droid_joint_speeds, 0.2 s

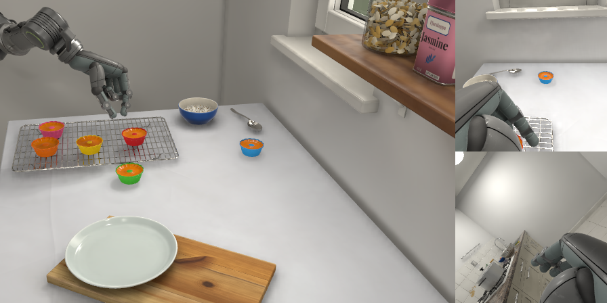R joints -13 55 124 -22 -42 162, 576 -537 350, 94 35 -7, 35 -94 1, 114, tips 18 -13 147, 25 124 148, 5 125 149, -15 125 145, -33 123 122. L joints -10 39 129 6 -80 94, 488 483 139, 45 -23 -86, -42 -91 2, 2, tips 18 -40 148, 19 -68 148, 8 -52 87, -12 -48 78, -25 -47 70. Torso joints 804. Camera 1208 -381 629, -39 79 -47, 88 46 5

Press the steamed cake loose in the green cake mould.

[0.00, 0.00, 0.00, 0.00, 0.00, 0.00, 0.00, 0.000, 0.000, 0.000, 0.000, 0.000, 0.000, 0.000, 0.000, 0.000, 0.000, 0.000, 0.000, 0.000, 0.000, 0.000, 0.22, -0.26, -0.19, -0.12, -0.08, -0.39, 0.98, 0.001, 0.011, 0.006, 0.000, -0.028, 0.009, 0.003, 0.000, 0.020, 0.000, 0.000, 0.016, 0.002, 0.000, 0.018, 0.000]
